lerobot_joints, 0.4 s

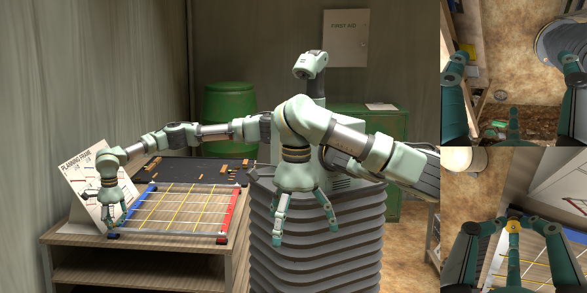R joints 83 40 -95 55 -117 95 -59, 611 -390 56, 0 0 -100, -71 -71 0, 20, tips 0 -19 146, 15 10 146, -13 8 146. L joints 119 72 -90 108 -132 148 -111, 382 417 327, 0 0 -100, 0 -100 0, 142, tips 0 82 147, 71 -41 147, -71 -41 147. Torso joints 358. Base. Camera 904 1160 743, -41 -87 -26, -90 43 -2
{"right_j1.pos": 83.4, "right_j2.pos": 40.5, "right_j3.pos": -95.0, "right_j4.pos": 54.8, "right_j5.pos": -117.3, "right_j6.pos": 95.1, "right_j7.pos": -59.3, "right_grip.pos": 14, "right_thumb_x.pos": 0.0, "right_thumb_y.pos": -19.3, "right_thumb_z.pos": 146.3, "right_index_x.pos": 15.3, "right_index_y.pos": 10.1, "right_index_z.pos": 146.3, "right_middle_x.pos": -13.5, "right_middle_y.pos": 8.4, "right_middle_z.pos": 145.5, "left_j1.pos": 118.8, "left_j2.pos": 72.0, "left_j3.pos": -90.3, "left_j4.pos": 107.9, "left_j5.pos": -132.3, "left_j6.pos": 147.7, "left_j7.pos": -110.5, "left_grip.pos": 100, "left_thumb_x.pos": 0.0, "left_thumb_y.pos": 82.0, "left_thumb_z.pos": 146.6, "left_index_x.pos": 71.1, "left_index_y.pos": -41.1, "left_index_z.pos": 146.5, "left_middle_x.pos": -71.1, "left_middle_y.pos": -41.0, "left_middle_z.pos": 146.5, "t1.pos": 357.9, "forward.pos": 0.0, "left.pos": 0.0, "turn_left.pos": 0.0}

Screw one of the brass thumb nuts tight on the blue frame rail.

{"right_j1.pos": 81.1, "right_j2.pos": 40.4, "right_j3.pos": -89.4, "right_j4.pos": 54.5, "right_j5.pos": -122.3, "right_j6.pos": 98.0, "right_j7.pos": 0.3, "right_grip.pos": 3, "right_thumb_x.pos": 0.0, "right_thumb_y.pos": 8.7, "right_thumb_z.pos": 129.8, "right_index_x.pos": -15.7, "right_index_y.pos": -10.5, "right_index_z.pos": 121.2, "right_middle_x.pos": 14.5, "right_middle_y.pos": -11.2, "right_middle_z.pos": 122.5, "left_j1.pos": 118.8, "left_j2.pos": 72.0, "left_j3.pos": -90.3, "left_j4.pos": 107.9, "left_j5.pos": -132.3, "left_j6.pos": 147.8, "left_j7.pos": -110.5, "left_grip.pos": 100, "left_thumb_x.pos": 0.0, "left_thumb_y.pos": 82.0, "left_thumb_z.pos": 146.6, "left_index_x.pos": 71.1, "left_index_y.pos": -41.1, "left_index_z.pos": 146.5, "left_middle_x.pos": -71.1, "left_middle_y.pos": -41.0, "left_middle_z.pos": 146.5, "t1.pos": 358.0, "forward.pos": -0.1, "left.pos": -0.1, "turn_left.pos": 0.0}
